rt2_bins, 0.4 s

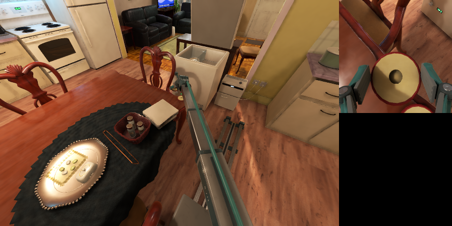R 862 685 223, 41 53 -74, 79 -62 0, 70. Base. Camera 22 212 907, 58 36 -73, 54 -84 0

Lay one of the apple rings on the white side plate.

0 160 66 150 125 129 115 76 128 128 128
